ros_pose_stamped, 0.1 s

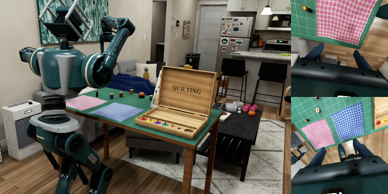R 414 31 406, -1 0 -100, -11 -99 0, 91. L 399 380 194, 0 -2 -100, -100 0 0, 95. Base. Camera -849 -1033 594, 82 49 -29, 52 -86 3
right_pose: {position: {x: 0.4144, y: 0.0308, z: 0.4058}, orientation: {x: 0.998, y: -0.057, z: -0.005, w: 0.000}}
right_gripper: {position: 0.0912}
left_pose: {position: {x: 0.3986, y: 0.3804, z: 0.1944}, orientation: {x: 0.706, y: -0.708, z: 0.006, w: 0.006}}
left_gripper: {position: 0.0948}
base: {forward: 0.0000, left: 0.0000, turn_left: 0.000}

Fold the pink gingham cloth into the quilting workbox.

right_pose: {position: {x: 0.4114, y: 0.0526, z: 0.3520}, orientation: {x: 0.984, y: -0.179, z: -0.017, w: -0.003}}
right_gripper: {position: 0.0557}
left_pose: {position: {x: 0.3985, y: 0.3797, z: 0.1754}, orientation: {x: 0.705, y: -0.709, z: 0.014, w: 0.013}}
left_gripper: {position: 0.0593}
base: {forward: 0.0001, left: 0.0001, turn_left: 0.000}
